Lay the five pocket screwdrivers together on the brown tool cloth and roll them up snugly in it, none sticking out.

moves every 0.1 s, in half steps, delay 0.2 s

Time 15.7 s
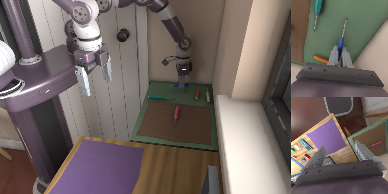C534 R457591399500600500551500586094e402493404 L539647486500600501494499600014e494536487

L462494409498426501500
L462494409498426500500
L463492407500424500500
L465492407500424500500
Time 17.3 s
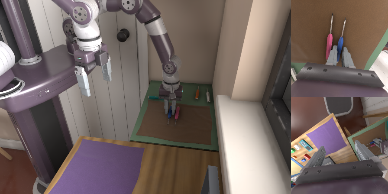C534 R457591399500600500551500586094e402493404 L522654442500600500403500523019e488537459

hold
L496478507500506500500
L492460515500518500507
L484466531502544500500
L479478546502570500507
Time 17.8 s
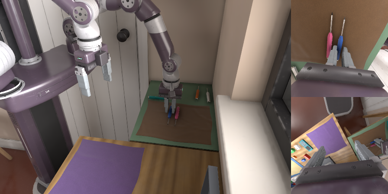C534 R457591399500600500551500586094e402493404 L521651443500600500404500527019e487535459

L477484552500580500500
L474486556500584500500
L474486556500586500500
L474486556502584500500
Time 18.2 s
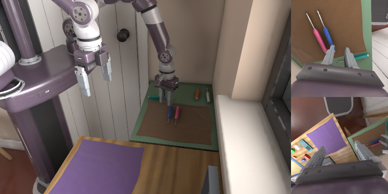C534 R457591399500600500551500586094e402493404 L517646453500600500431500572033e485528465

L474486556502584499500
L477486554502580500500
L479488546502570500500
L483490535502556500500
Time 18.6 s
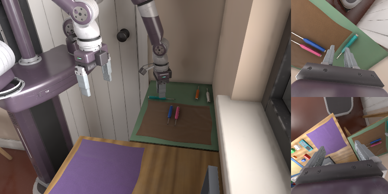C534 R457591399500600500551500586094e402493404 L512643466500600500488500599033e482523473

L489494520502532500500
hold
hold
hold
